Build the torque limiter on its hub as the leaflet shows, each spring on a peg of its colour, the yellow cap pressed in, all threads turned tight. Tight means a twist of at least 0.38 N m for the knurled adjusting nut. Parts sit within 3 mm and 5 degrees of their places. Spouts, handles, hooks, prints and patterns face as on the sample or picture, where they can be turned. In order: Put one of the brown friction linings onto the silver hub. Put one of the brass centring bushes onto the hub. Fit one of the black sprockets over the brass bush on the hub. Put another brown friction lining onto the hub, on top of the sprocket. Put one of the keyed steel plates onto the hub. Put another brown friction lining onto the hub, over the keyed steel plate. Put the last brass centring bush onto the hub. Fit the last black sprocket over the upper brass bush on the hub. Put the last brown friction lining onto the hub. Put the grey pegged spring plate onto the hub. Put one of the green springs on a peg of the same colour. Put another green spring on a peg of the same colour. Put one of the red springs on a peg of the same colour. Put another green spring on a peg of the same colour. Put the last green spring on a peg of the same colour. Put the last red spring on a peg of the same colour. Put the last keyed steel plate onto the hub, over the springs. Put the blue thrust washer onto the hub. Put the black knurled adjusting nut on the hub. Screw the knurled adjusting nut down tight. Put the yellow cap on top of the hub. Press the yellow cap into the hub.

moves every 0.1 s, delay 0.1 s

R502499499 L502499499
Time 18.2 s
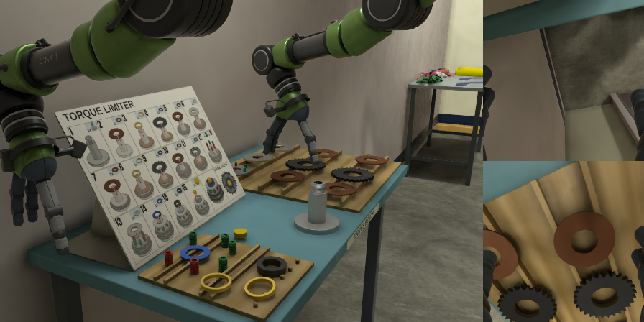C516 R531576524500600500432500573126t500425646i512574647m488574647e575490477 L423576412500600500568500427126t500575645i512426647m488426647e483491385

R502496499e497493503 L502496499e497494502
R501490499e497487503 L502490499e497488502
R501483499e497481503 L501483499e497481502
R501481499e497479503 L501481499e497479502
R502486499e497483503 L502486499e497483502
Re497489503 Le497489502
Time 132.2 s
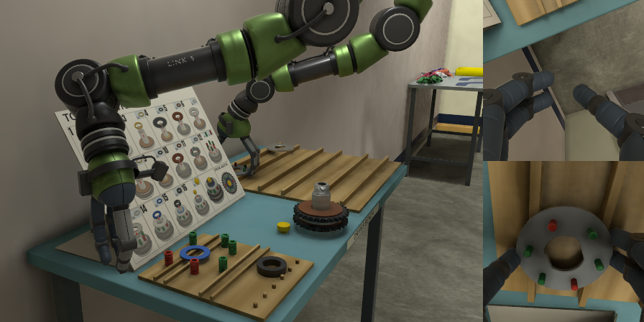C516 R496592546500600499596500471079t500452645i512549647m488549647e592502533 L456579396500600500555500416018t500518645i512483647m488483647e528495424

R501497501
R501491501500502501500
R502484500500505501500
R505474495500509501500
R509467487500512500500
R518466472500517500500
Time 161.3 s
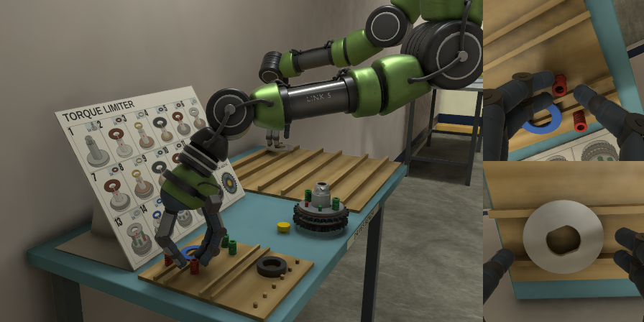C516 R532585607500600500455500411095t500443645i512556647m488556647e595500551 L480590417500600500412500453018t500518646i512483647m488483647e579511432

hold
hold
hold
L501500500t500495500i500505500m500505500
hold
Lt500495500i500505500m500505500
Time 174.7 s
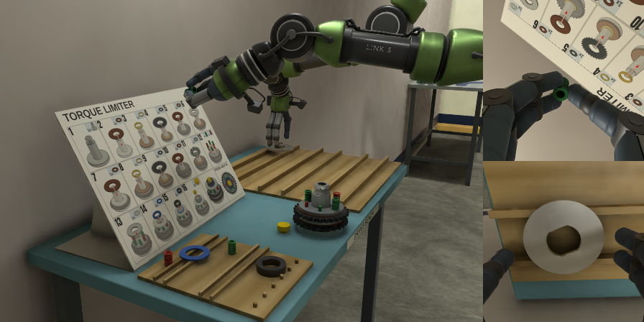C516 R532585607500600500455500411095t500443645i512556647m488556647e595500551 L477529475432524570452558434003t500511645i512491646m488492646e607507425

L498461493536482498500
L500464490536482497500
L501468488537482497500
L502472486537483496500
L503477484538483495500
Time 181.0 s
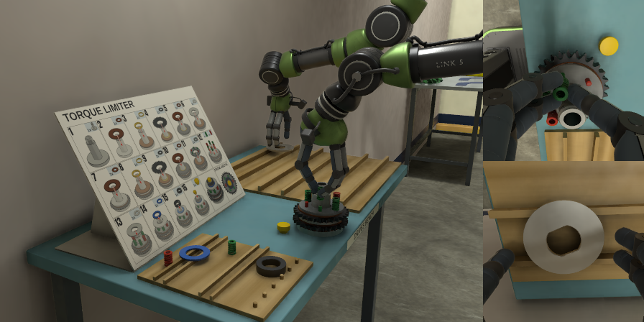C516 R532585607500600500455500411095t500443645i512556647m488556647e595500551 L538575458500600500420500560003t500511645i512491646m488492646e625496407

L501508500
L501508499t500494498i500508497
L500507500
hold
hold
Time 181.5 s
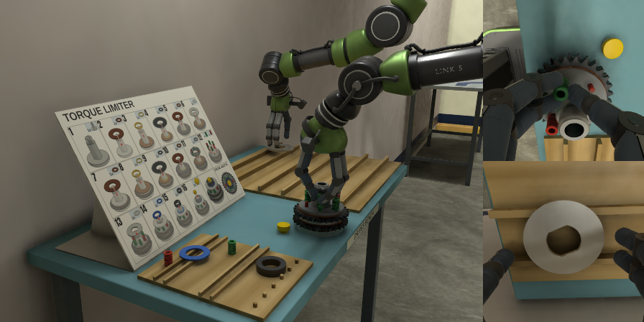C516 R532585607500600500455500411095t500443645i512556647m488556647e595500551 L538579458500600500420500560003t500511645i512491646m488492646e624496407

hold
L501500499
hold
hold
hold
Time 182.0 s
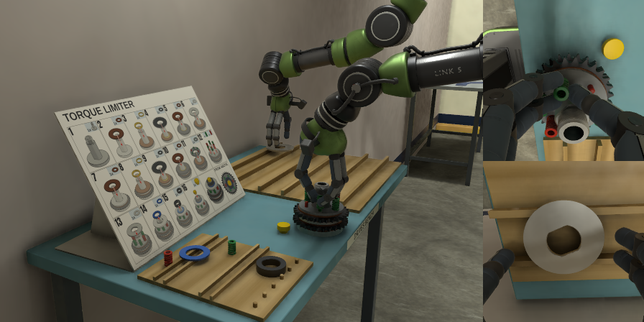C516 R532585607500600500455500411095t500443645i512556647m488556647e595500551 L538580458500600500420500560003t500512645i512491646m488492646e624497407

L501500499t500495498i500505498m500505498
L501501499t500498499i500502499m500502499
Lt500501500i500499500m500499500
Lt500502500i500498500m500498500
Lt500503500i500497500m500496500
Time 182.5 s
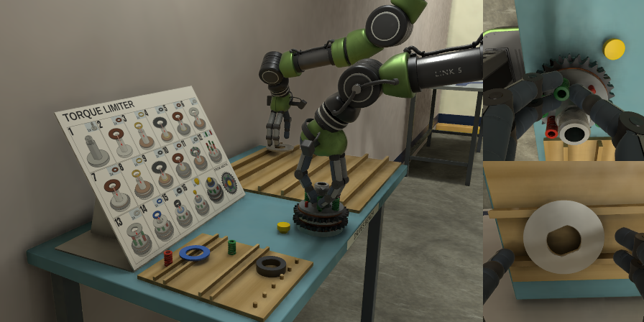C516 R532585607500600500455500411095t500443645i512556647m488556647e595500551 L538580458500600500420500560006t500513645i512490647m488491646e624497407

Lt500503500i500496500m500496500
L501498500t500503500
L501495500t500501500i500497500m500497500
L501491500i500498500m500497500
L501489499
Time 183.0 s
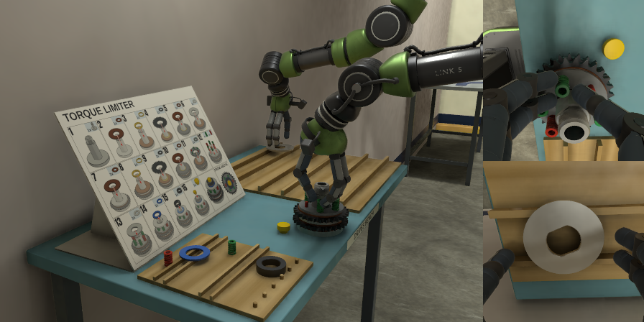C516 R532585607500600500455500411095t500443645i512556647m488556647e595500551 L538579458500600500420500560013t500517645i512486647m488487646e624497407

L500491499500501500500i500499500
L499494499499501501500
L498496498499502502500
L496496498498503503500
L494494496497504503500
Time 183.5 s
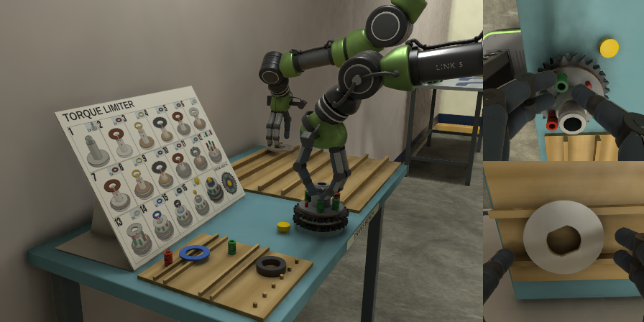C516 R532585607500600500455500411095t500443645i512556647m488556647e595500551 L538576458499600499421500561014t500516645i512485647m488485646e625496407

L492493496496505504500
L490491495495506506500
L488490494494508507500
L486488493493509508500
L485486492492510509500
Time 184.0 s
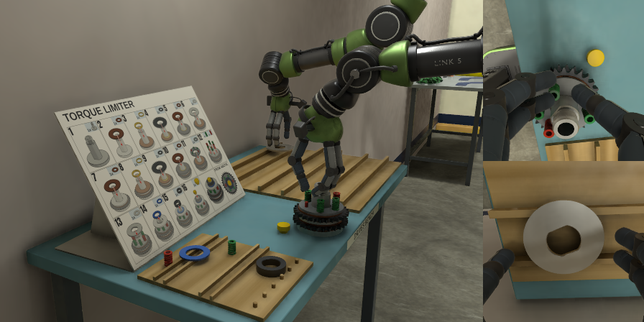C516 R532585607500600500455500411095t500443645i512556647m488556647e595500551 L533573456490599492427498569014t500516645i512485647m488485646e625496407

L483484492491511510500
L481482491491512510500
L479481490489513511500
L477479490488513512500
L475476490487514513500
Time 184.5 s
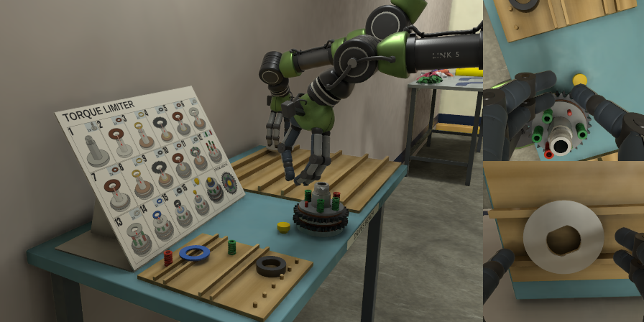C516 R532585607500600500455500411095t500443645i512556647m488556647e595500551 L525566452475595483439498579014t500516645i512485647m488485646e625496408

L474474490486515514500
L473472490484515515500
L472470490483516515500
L471468491482516515500
L470466491481517516500
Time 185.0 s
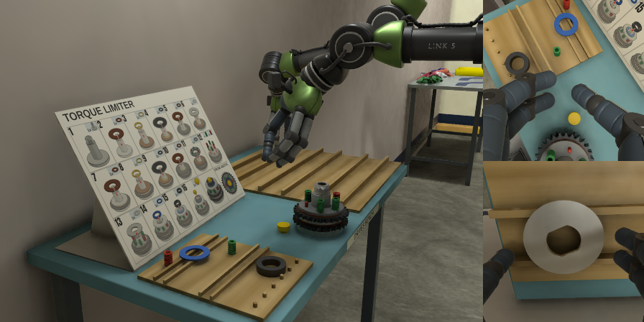C516 R532585607500600500455500411095t500443645i512556647m488556647e595500551 L512554448449581471459506591014t500516645i512485647m488485646e625497410

L470464492479517516500
L470462493478518517500
L470460494476518517500
L471459495475518517500
L472458497474518517500
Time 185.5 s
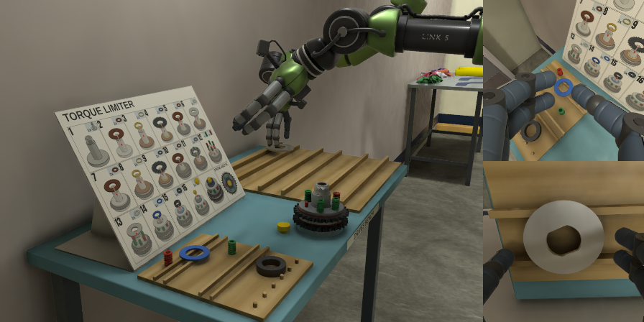C516 R532585607500600500455500411095t500443645i512556647m488556647e595500551 L498538446424556466479528594014t500516645i512485647m488485646e623499413

L473457499473518517500
L474458501471518517500
L476459503470518517500
L478460505469518516500
L480462507468518515500
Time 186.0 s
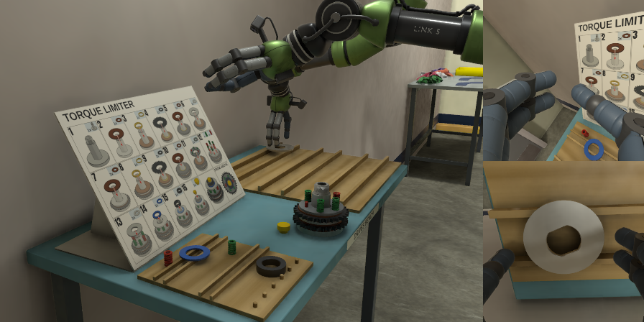C516 R532585607500600500455500411095t500443645i512556647m488556647e595500551 L487520447406522473491560580014t500516645i512485647m488485646e621500415

L482465510467518515500
L483468512466518514500
L486472514465518514500
L487475515464518513500
L489481516463518512500
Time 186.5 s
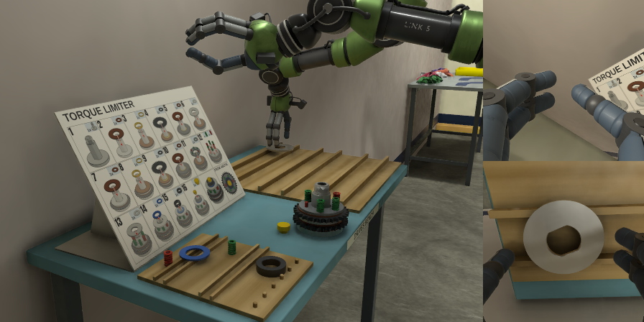C516 R532585607500600500455500411095t500443645i512556647m488556647e595500551 L480507452400495492492587549014t500516645i512485647m488485646e619502418

L491485517463518511500
L493492518463518510500
L495496517464516508500
L497499512474512506500
hold
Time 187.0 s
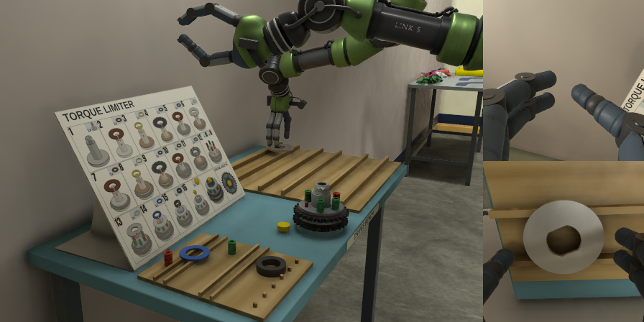C516 R532585607500600500455500411095t500443645i512556647m488556647e595500551 L477502460404483523484599503014t500516645i512485647m488485646e616504421

hold
L501499500
hold
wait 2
L500503505488505502500
L499508510475511504500
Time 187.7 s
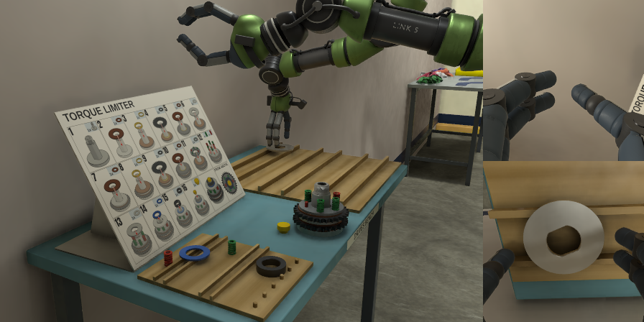C516 R532585607500600500455500411095t500443645i512556647m488556647e595500551 L477502461406483528482598496014t500516645i512485647m488485646e615504422

L498515513466515505500
L499520513463517504500
L500524512462517503500
L501529510462517502500
L503533506462518501500
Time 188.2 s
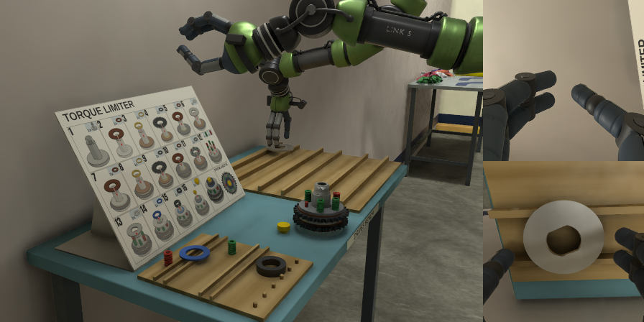C516 R532585607500600500455500411095t500443645i512556647m488556647e595500551 L476508467414494550471588461014t500516645i512485647m488485646e612505424

L504537503463518501500
L505540500464518499500
L506542498465518499500
L507543494465518497500
L508544492466518497500
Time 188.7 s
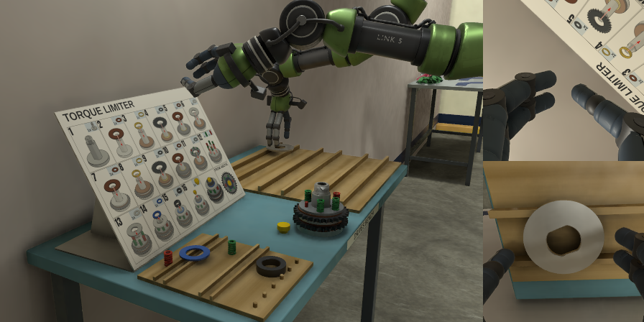C516 R532585607500600500455500411095t500443645i512556647m488556647e595500551 L478525469429524566456558431014t500516645i512485647m488485646e610506426

L509545488467517496500
L510545486468517495500
L511544483469517494500
L512543482470518494500
L512541480472518494500
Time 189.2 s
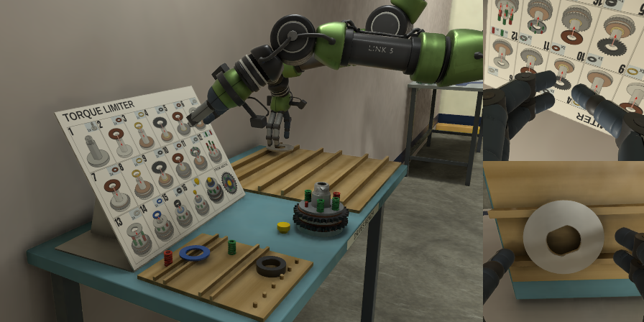C516 R532585607500600500455500411095t500443645i512556647m488556647e595500551 L482546463450561561437523426014t500516645i512485647m488485646e606508428

L513540479473517493500
L513538478475516493500
L513535478476516493500
L512533477477516493500
L512531477478516492500
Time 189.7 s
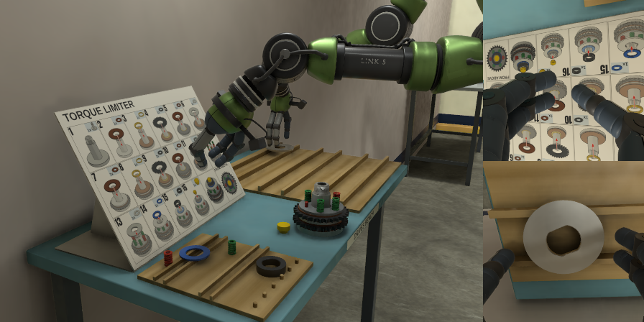C516 R532585607500600500455500411095t500443645i512556647m488556647e595500551 L487563454469584544422503438014t500516645i512485647m488485646e603508429

L511528477480515492500
L511526478482514493500
L511524479483513493500
L510521480484512493500
L510519482486511493500
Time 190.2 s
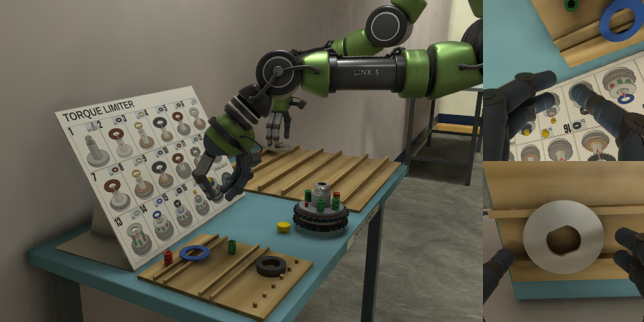C516 R532585607500600500455500411095t500443645i512556647m488556647e595500551 L491573446484595526411497454014t500516645i512485647m488485646e601509430

L509517483487511494500
L508515484489510495500
L507513485490509495500
L506511487492508496500
L505509489493507496500
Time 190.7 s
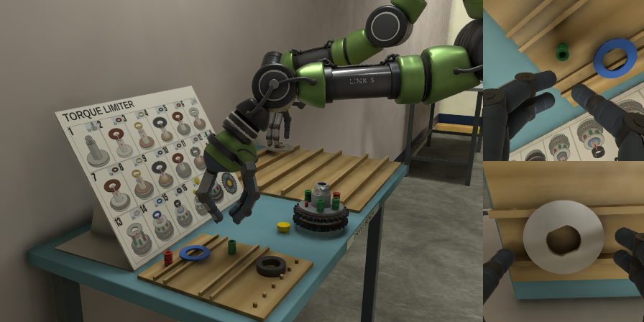C516 R532585607500600500455500411095t500443645i512556647m488556647e595500551 L494581438495600508405498470014t500516645i512485647m488485646e598509430

L504507491494505497500
L503505493495504497500
L503504495496503498500
L503503497
hold
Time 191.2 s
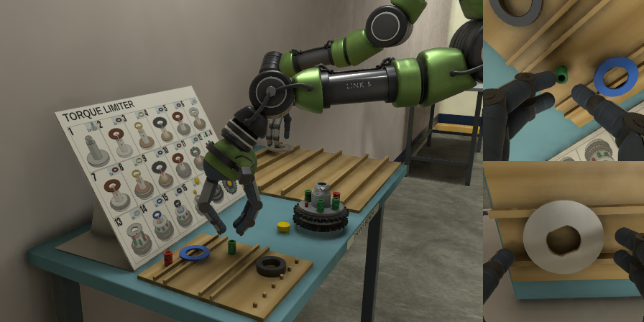C516 R532585607500600500455500411095t500443645i512556647m488556647e595500551 L496584434500600500403500477014t500516645i512485647m488485646e597510431

hold
hold
L500504499t500502500i500498500m500498500
L499508499
L499513499
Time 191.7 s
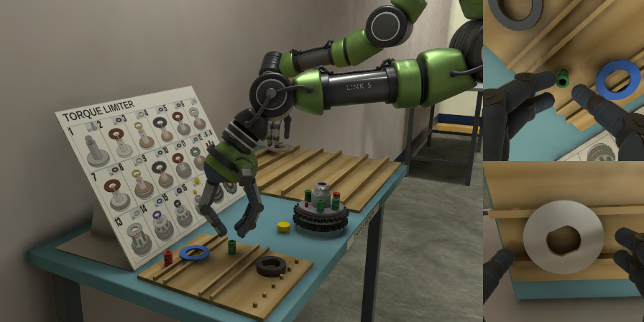C516 R532585607500600500455500411095t500443645i512556647m488556647e595500551 L496585434500600500403500477016t500517645i512484647m488484646e597510431

L499515499
L500514499
L501511499
L501506500
hold
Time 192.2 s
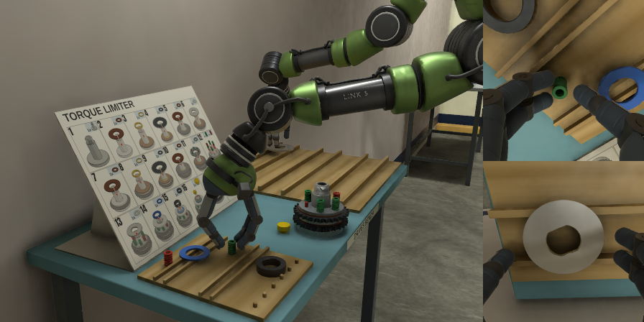C516 R532585607500600500455500411095t500443645i512556647m488556647e595500551 L495591434500600500403500477018t500518645i512483647m488483646e595510431

hold
hold
L500500500t500496500i500504500m500503500
Lt500495500i500505500m500504500
Li500505500
L501500499t500495500i500505500m500504500
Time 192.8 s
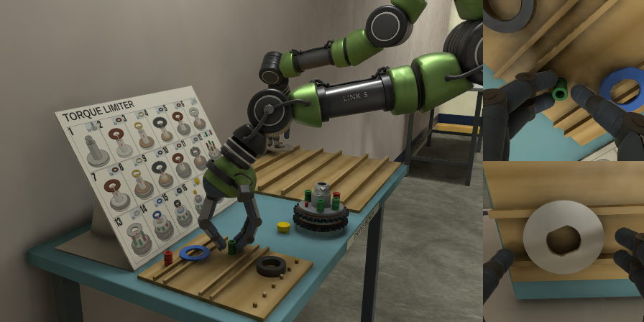C516 R532585607500600500455500411095t500443645i512556647m488556647e595500551 L495591434500600500403500477012t500515645i512486647m488485646e595510431

Lt500495500i500505500m500504500
Lt500495500i500505500m500504500
Lt500501500i500503500m500504500
L501498500t500497498i500503498m500501499
L501493500t500494497i500505497m500503498
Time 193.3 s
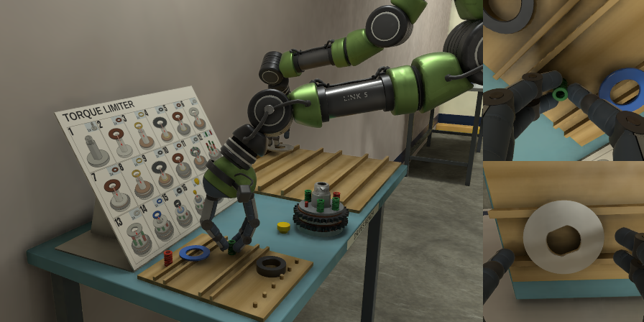C516 R532585607500600500455500411095t500443645i512556647m488556647e595500551 L495591434500600500403500477005t500512646i512490647m488489647e595510431

L501485500t500490496i500506497m500505498
L501475500
L503466502500499500500m500506498
L512459509t500493497
L523457518500498499500
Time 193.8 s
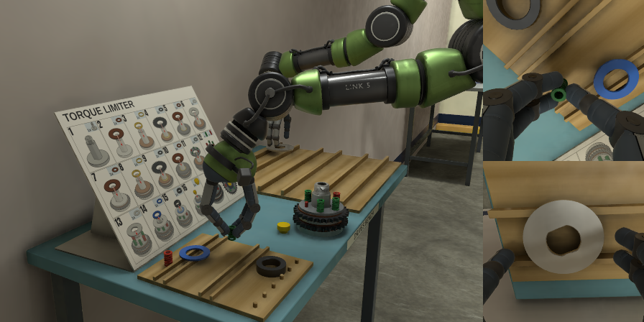C516 R532585607500600500455500411095t500443645i512556647m488556647e595500551 L496583434500600500403500477003t500510645i512491646m488489646e597510431

L537462531500498499500
L547470541500498500500
L555478547500498500500
L558483549500497500500
L559485550
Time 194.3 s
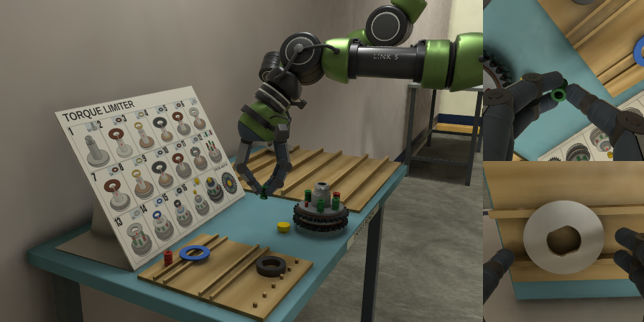C516 R532585607500600500455500411095t500443645i512556647m488556647e595500551 L512570448500600499403500474003t500510645i512491646m488489646e608506422

L558487550501497499500
L556490548
L552496544501498499500
L543507536501498500500
L533518528
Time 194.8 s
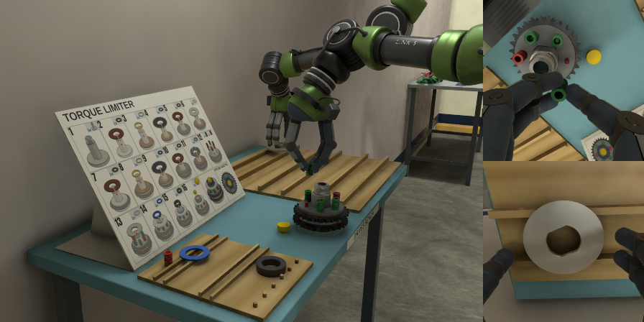C516 R532585607500600500455500411095t500443645i512556647m488556647e595500551 L535565467500600500404500471003t500510645i512491646m488489646e602504402

L521524517500498499500
L512523509500499499500
L505516503
hold
Lm500507497
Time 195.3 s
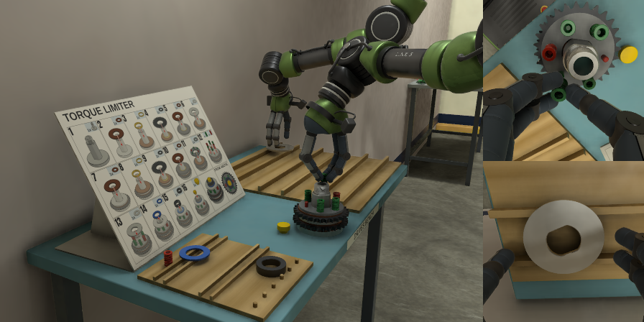C516 R532585607500600500455500411095t500443645i512556647m488556647e595500551 L542574473500600500405500469003t500510645i512491646m488489646e594505401

hold
hold
L501502499
L501505499
L501508499
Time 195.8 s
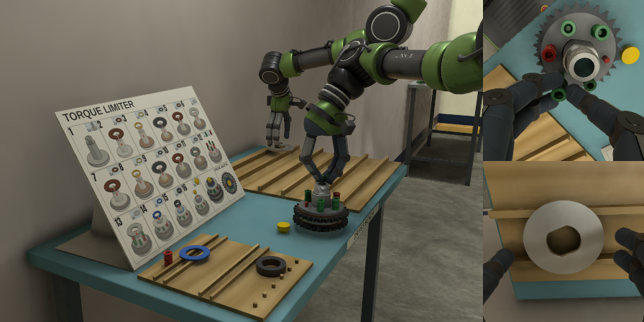C516 R532585607500600500455500411095t500443645i512556647m488556647e595500551 L542574473500600500405500469002t500510645i512491646m488489646e594505401

L501509499
L501509500
L501509500
L501508500
L501507499
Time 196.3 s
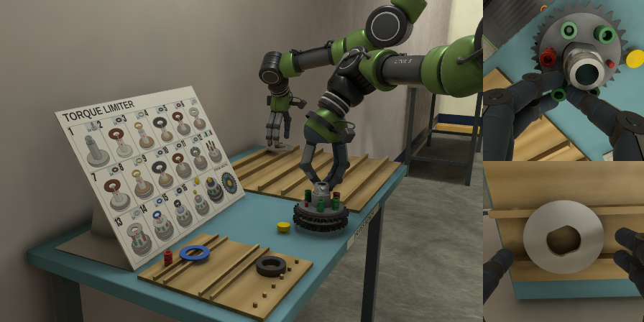C516 R532585607500600500455500411095t500443645i512556647m488556647e595500551 L542578473500600500405500469002t500510645i512491646m488489646e594505401

L501505499
hold
hold
hold
L501500499t500496499i500504499m500505498
